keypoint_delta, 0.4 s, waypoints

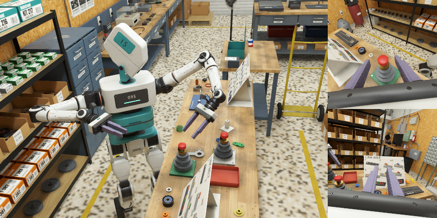R -258 852 1223, 84 10 -53, -54 0 -84, 24. L 74 972 1363, -68 59 -44, -55 0 84, 74. Base. Camera 1203, -3 51 86, 100 7 0

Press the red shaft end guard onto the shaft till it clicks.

R500500500500500500500500500 L565461541492501515509501487 B500500500
